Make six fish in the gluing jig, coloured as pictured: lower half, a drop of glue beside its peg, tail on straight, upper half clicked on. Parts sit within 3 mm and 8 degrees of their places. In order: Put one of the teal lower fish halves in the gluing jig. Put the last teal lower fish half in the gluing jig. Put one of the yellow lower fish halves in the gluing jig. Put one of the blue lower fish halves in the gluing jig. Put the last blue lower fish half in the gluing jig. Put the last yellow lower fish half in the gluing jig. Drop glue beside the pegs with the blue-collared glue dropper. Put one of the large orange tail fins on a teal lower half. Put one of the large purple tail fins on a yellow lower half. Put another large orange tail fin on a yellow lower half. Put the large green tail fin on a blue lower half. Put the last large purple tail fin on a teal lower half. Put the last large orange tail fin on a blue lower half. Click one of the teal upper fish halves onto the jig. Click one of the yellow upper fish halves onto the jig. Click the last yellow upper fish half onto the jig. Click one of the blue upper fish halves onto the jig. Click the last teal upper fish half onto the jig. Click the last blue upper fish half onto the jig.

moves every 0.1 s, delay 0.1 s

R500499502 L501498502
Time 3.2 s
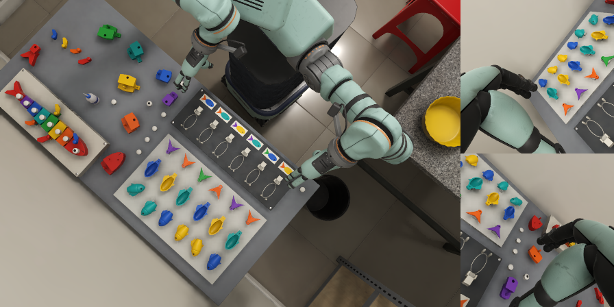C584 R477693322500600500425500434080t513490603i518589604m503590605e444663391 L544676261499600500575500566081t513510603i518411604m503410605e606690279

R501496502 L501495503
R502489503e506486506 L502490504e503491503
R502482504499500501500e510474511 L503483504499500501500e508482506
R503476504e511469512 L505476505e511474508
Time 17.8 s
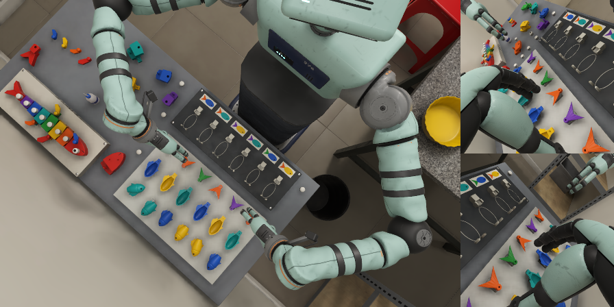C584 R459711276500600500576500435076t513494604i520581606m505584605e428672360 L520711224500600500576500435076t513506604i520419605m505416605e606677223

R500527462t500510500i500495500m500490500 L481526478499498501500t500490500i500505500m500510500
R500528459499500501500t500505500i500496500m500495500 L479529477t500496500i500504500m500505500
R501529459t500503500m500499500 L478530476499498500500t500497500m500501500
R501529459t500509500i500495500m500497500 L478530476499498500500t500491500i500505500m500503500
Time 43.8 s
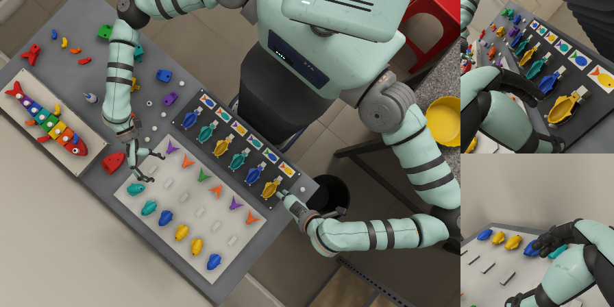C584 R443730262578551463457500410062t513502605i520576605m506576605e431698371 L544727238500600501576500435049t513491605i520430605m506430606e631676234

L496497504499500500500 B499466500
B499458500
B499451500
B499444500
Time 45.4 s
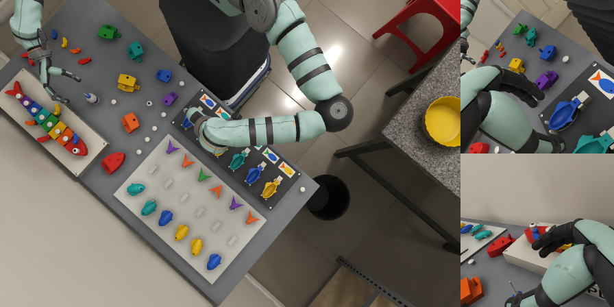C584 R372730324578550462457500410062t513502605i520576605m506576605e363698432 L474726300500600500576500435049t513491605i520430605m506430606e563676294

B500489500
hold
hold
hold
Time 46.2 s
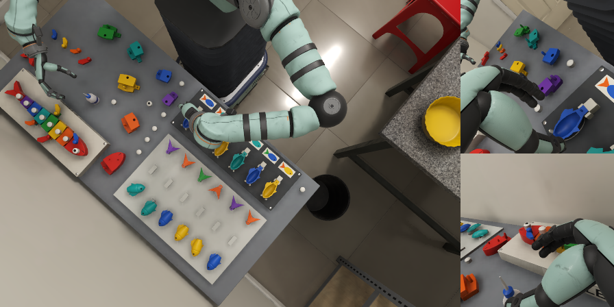C584 R370730326578550463457500410062t513502605i520576605m506576605e359699435 L472726302500600500576500435049t513491605i520430605m506430606e559676298

R501522502
R501522502
R500513502500500499500
hold
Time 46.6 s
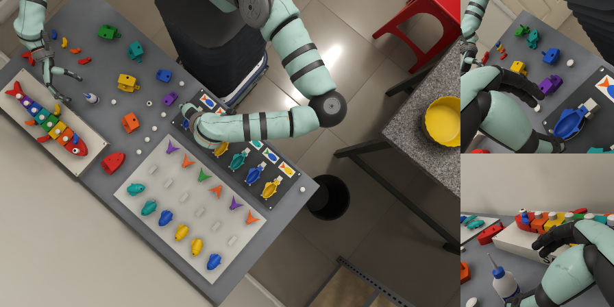C584 R370740327578550463457500410062t513502605i520576605m506576605e362705435 L472727302500600500576500435049t513491605i520430605m506430606e559676298

R501499501
hold
R502499501t500502500i500497500m500497500
R508503498500500501500t500508500i500495500m500495500
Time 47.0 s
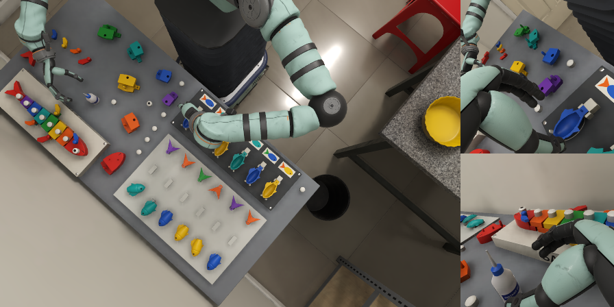C584 R370740327578550463457500410062t513502605i520576605m506576605e362706434 L472726302500600500576500435049t513491605i520430605m506430606e559676298

R514508495t500510500i500495500
R518509493t500504500i500495500m500495500
R518509492t500503500i500495500m500495500
R515508494i500499500m500499500
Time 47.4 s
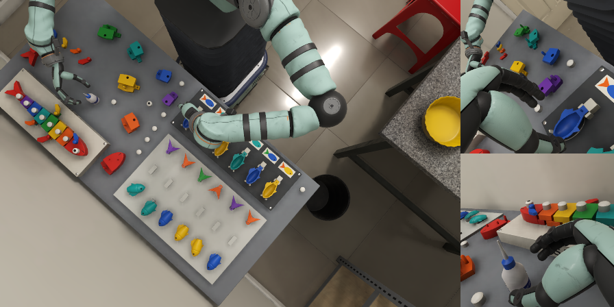C584 R376744324578550463457500410048t513510605i520570605m506570605e363708433 L472726302500600500576500435049t513491605i520430605m506430606e559676298

R512506495t500507499i500497500m500497499
R507503498t500499500i500499500m500499500
Rt500504500i500496500m500496500
Rt500499500i500499500m500499500
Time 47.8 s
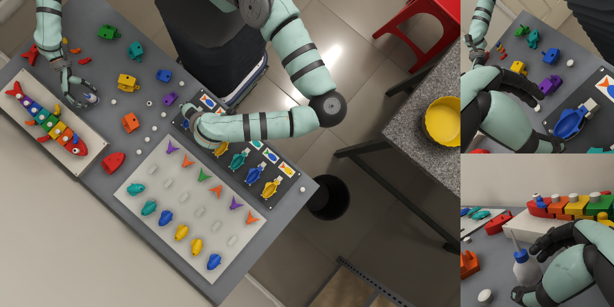C584 R380747322578550463457500410042t513512604i520567605m506567605e365710431 L472726302500600500576500435049t513491605i520430605m506430606e559676298

hold
Rt500502500i500497500m500497500
R501499500t500505500i500495500m500495500
R502500500i500495500
R502499500t500504500i500495500m500495500
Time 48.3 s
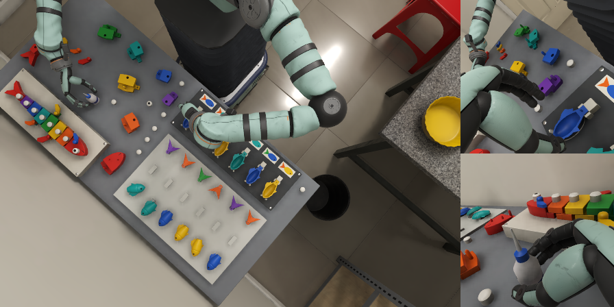C584 R380747322578550463457500410034t513516604i520563605m506563605e365710430 L472726302500600500576500435049t513491605i520430605m506430606e559676298

Rt500504500i500495500m500495500
Rt500504500i500495500m500495500
Rt500504500i500495500m500495500
Rt500499500i500495500m499500500
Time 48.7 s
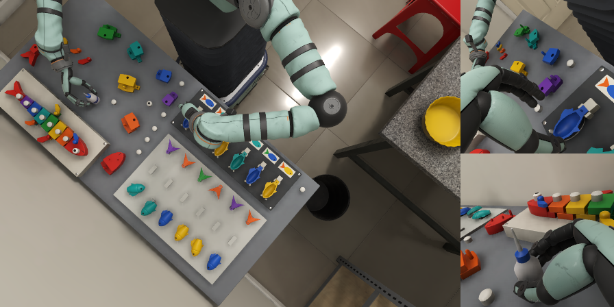C584 R381747322578550463457500410025t513519605i520557605m506557605e365710430 L472726302500600500576500435049t513491605i520430605m506430606e559676298

Rt500503499i500499499m500499499
Rt500508498i499498499m500498499
Rt501513498i499497499m500495499
R501492501t501512498i499495499
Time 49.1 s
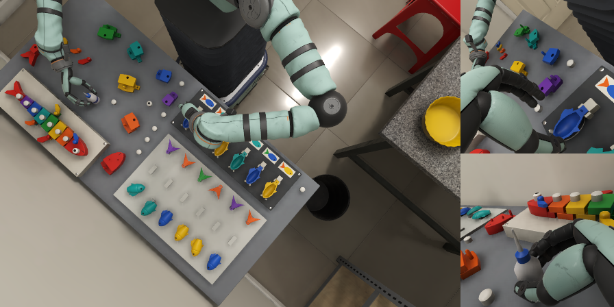C584 R381747322578550463457500410023t513520604i520556605m506557605e365710430 L472726302500600500576500435049t513491605i520430605m506430606e559676298

R501484501i499494499
R500475501m500494498e490481501
R500469502
R500463502
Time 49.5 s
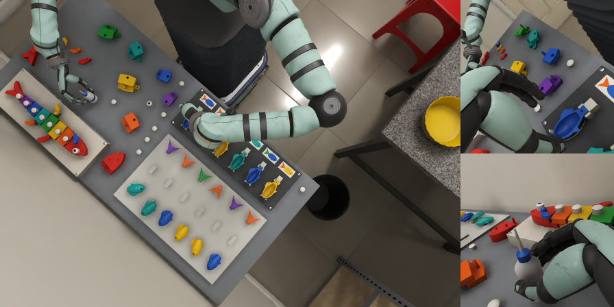C584 R381740322578550463457500410022t513521605i520556606m506557605e362705431 L472726302500600500576500435049t513491605i520430605m506430606e559676298

R501461501
R501465501
R501472501
R500483501
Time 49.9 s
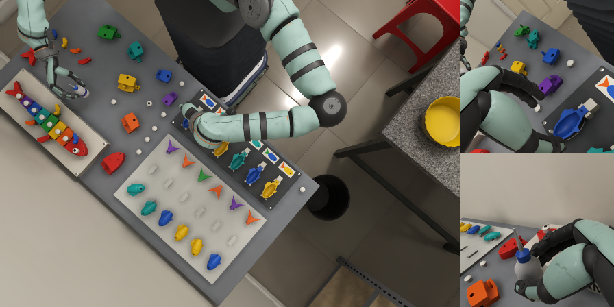C584 R381726322578550463457500410022t513521605i520556606m506557605e357694432 L472726302500600500576500435049t513491605i520430605m506430606e559676298

hold
hold
R501499501
hold
B499505500
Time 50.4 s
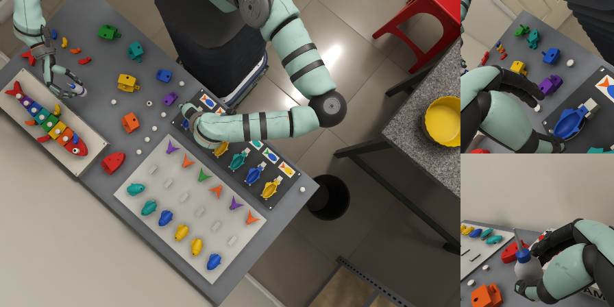C584 R381723322578550463457500410022t513521605i520556606m506557605e357691432 L472726302500600500576500435049t513491605i520430605m506430606e559676298

B496513500
B493523500
B491532500
B489540500
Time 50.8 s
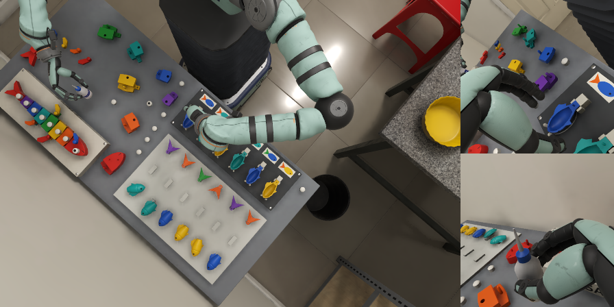C584 R387723319578550463457500410022t513521605i520556606m506557605e362691430 L478726300501600500576499435049t513491605i520430605m506430606e564675295

B487547499
B485553499
B483557500
B482561500
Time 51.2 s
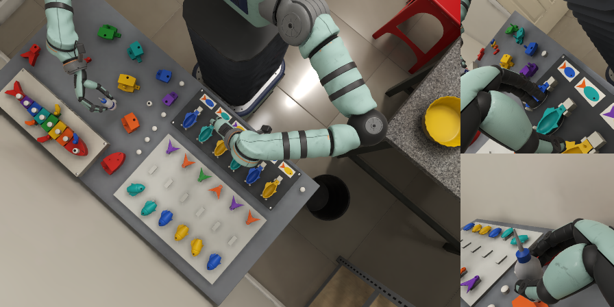C584 R408723310578550463457500410022t513521605i520556606m506557605e381691421 L498726290500600500576500435049t513491605i520430605m506430606e583675286

B482564500
B482565500
B482564499
B482562499
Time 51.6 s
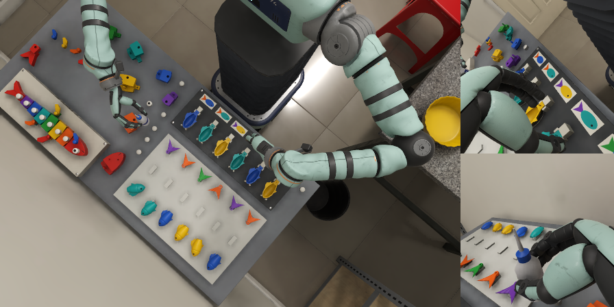C584 R435723297578550463457500410022t513521605i520556606m506557605e407691409 L526726277500600500576500435049t513491605i520430605m506430606e609675274

B483559500
B484555500
B486548500
B488541500
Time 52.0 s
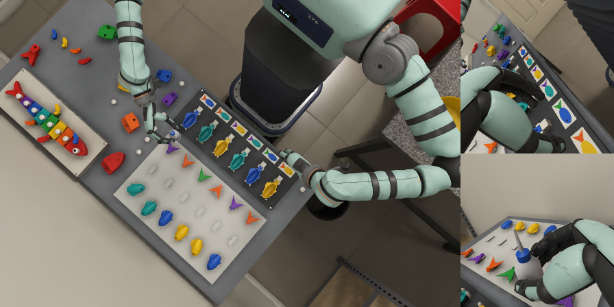C584 R459722286578550463457500410022t513521605i520556606m506557605e432691398 L550727266500600500576500434049t513491605i520430605m506430606e634676263

B491534500
B493525500
B495516500
hold
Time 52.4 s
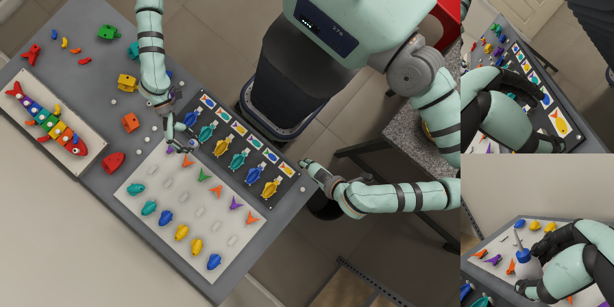C584 R472723280578550463457500410022t513521605i520556606m506557605e447692391 L563727260500600500576500434049t513491605i520430605m506430606e648676256

hold
hold
hold
hold
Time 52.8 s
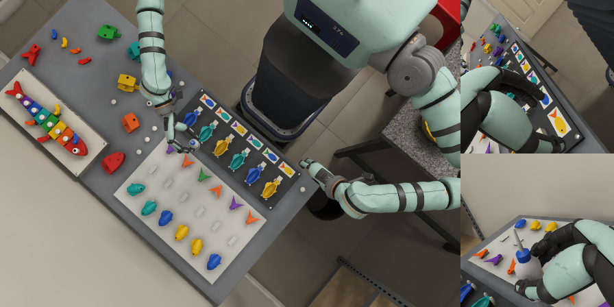C584 R472723280578550462457500410022t513521605i520556606m506557605e448692391 L562726260500600500575500434049t513491605i520430605m506430606e650676255

hold
hold
hold
hold
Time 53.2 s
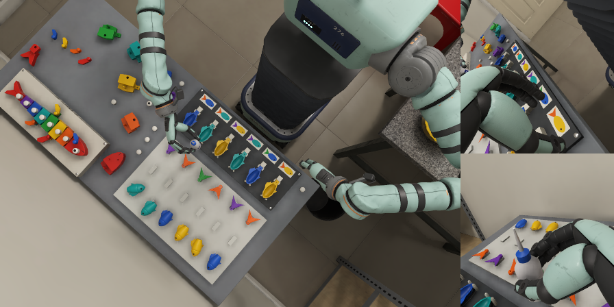C584 R472722280578550462457500410022t513521605i520556606m506557605e448691391 L563727260500600500576500434049t513491605i520430605m506430606e650675255

R508499497499493507500
R517499492498486515500
R523500489496482522500
R528500487494479526500
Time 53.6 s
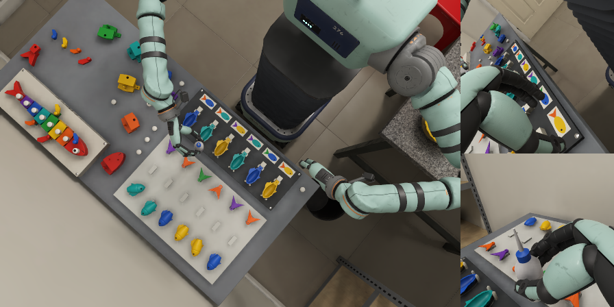C584 R477723278574561472470492405022t513521605i520556606m506557605e449692387 L563726260500600500576500434049t513491605i520430605m506430606e650676255

R529500487492478527500i500495498m499493497
R529501488491478527500
R530501488489478527500
R530501488488479527500
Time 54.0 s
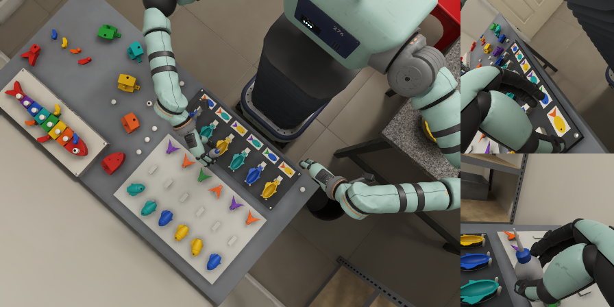C584 R489725272551585483510475404022t513521605i520555605m505556605e451691375 L563727260500600500576500434049t513491605i520430605m506430606e650676255

R530501489487480526500t501511497m500495498e508497477
R530502490485480525500
R530502490483480525500
R529503491483481525500
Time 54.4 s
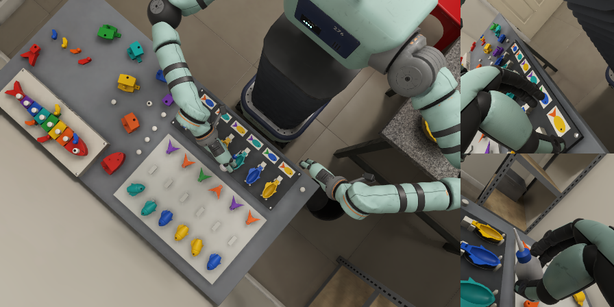C584 R501727267521594475551467420022t513521605i520555605m505556605e455691366 L563727260500600500576500434049t513491605i520430605m506430606e650675255

R528503491482481524500
R529503491480481523500
R529504492479481522500
R528505492479481521500
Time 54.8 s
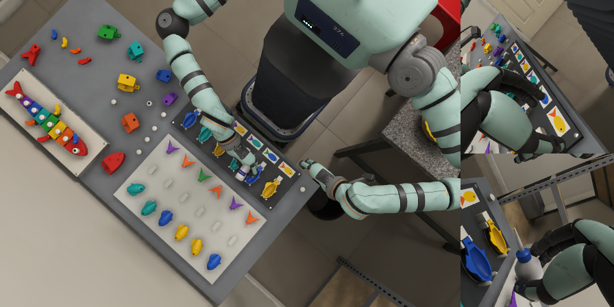C584 R513729261498586450582473450022t513521604i520555605m505556605e460694359 L563727260500600500576500434049t513491605i520430605m506430606e650675255

R527505492478481521500
R527505491477481520500
R527505491477480519500
R526505491477480518500
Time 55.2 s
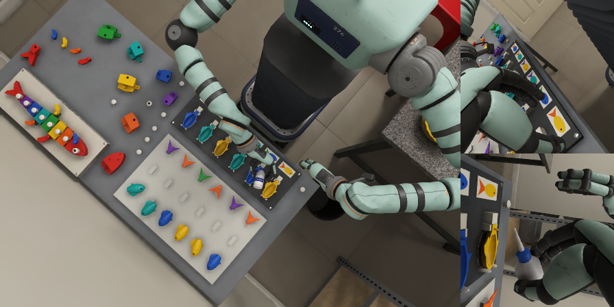C584 R526731256494562422598490484022t513521604i520555605m505556605e465699354 L563727260500600500576500434049t513491605i520430605m506430606e650676255

R524505492477482517500
R522505492478483515500e510491484
R521505492479483514500e515511490
R520504491478483515500e526541501
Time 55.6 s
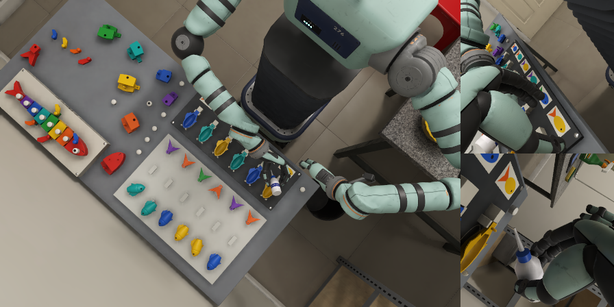C584 R536733251506532406599513511022t513521604i520555605m505556605e470698348 L563726260500600500576500434049t513491605i520430605m506430606e650676255

R521504492478482514500
R519503493479483512500
R515502495483487509500
R507500498491494505500
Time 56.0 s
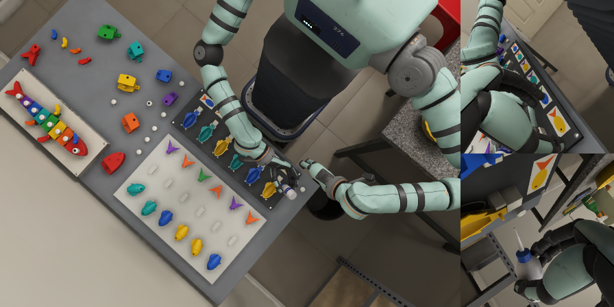C584 R546735247527506404589537528022t513521604i520555605m505556605e483715349 L563726260500600500576500434049t513491605i520430605m506430606e650676255

hold
hold
Rt499511497i500496499
hold
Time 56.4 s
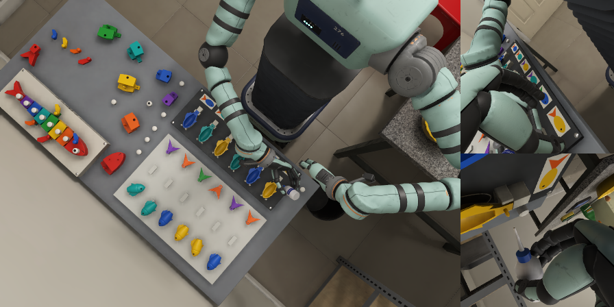C584 R547735246530502405587540528022t513521604i520555605m505556605e486718348 L563727260500600500576500434049t513491605i520430605m506430606e650676255

hold
hold
hold
R500501501508498497500
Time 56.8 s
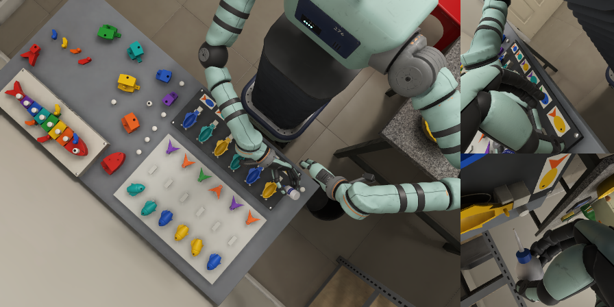C584 R547735246530502405587541528022t512521604i521555605m505556605e486718348 L563727260500600500576500434049t513491605i520430605m506430606e650676255

R500505502515497495500
R500506502511498497500
R500506501
R500505501
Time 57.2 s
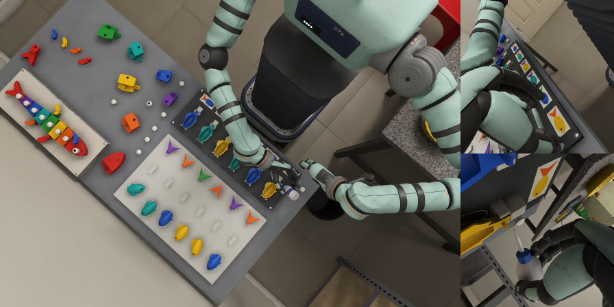C584 R547738246533515407588532536022t512521604i521555605m505556605e487715346 L563727260500600500576500434049t513491605i520430605m506430606e650676255

R500503502
R500501502t501511497
R499499502
R497491504
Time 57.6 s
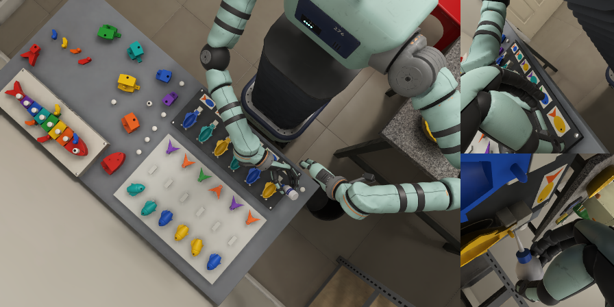C584 R547740246533515407588532536022t513521604i521555605m505556605e488716346 L563727260500600500576500434049t513491605i520430605m506430606e650676255

R493484508e486492503
R482487516e478494512
R473493524e475500521
R473498525e479504523
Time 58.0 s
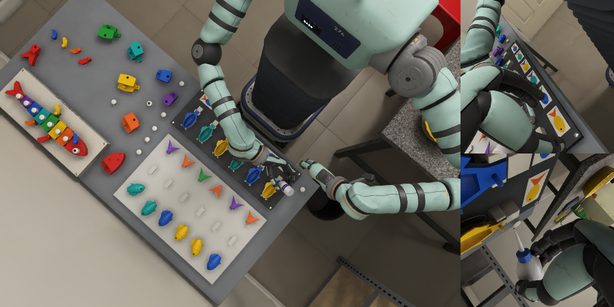C584 R541736251533515407588532536022t513521604i521556605m505556605e481714349 L563727260500600500576500434049t513491605i520430605m506430606e650676255

R477501521e485504520
R487501512
hold
hold
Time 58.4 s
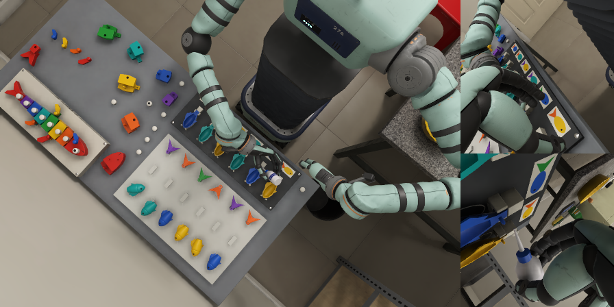C584 R533737258533515407588532536022t513521604i521556605m505556605e474715358 L563726260500600500575500434049t513491605i520430605m506430606e650676255

Rt502511498i499495499m500494498
hold
R501503502
R502508502499499501500
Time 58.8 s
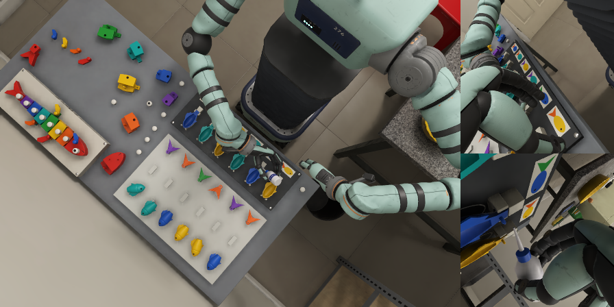C584 R533737257533515407588532536022t514521604i521556605m506556605e474715358 L563727260500600500576500434049t513491605i520430605m506430606e650676255

R501507501
R500504501500500501500
R500502501
R500499502
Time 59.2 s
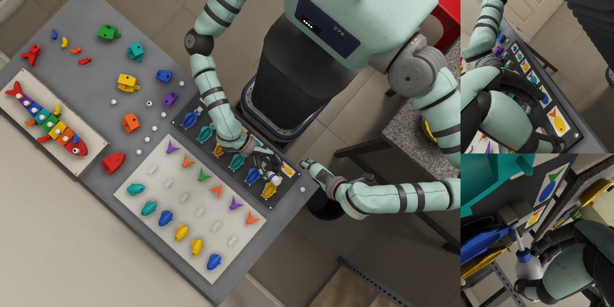C584 R534740257534515407587533537022t514521604i521556605m506556605e476717358 L563727260500600500576500434049t513491605i520430605m506430606e650676255

R497491505
R493484508
R482487517
R473493525
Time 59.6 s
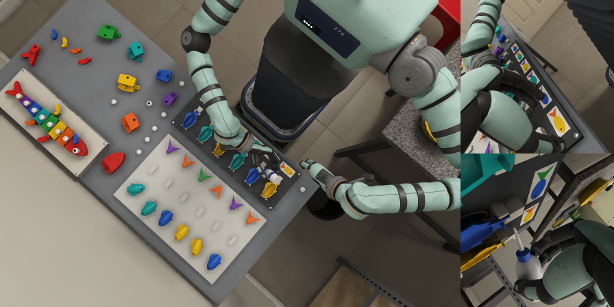C584 R531737260534515407587533537022t514521604i521556605m506556605e473716359 L563727260500600500576500434049t513491605i520430605m506430606e650676255

R473498525e484500526
R478500521e488500521
R487500512e494501512
R496499504
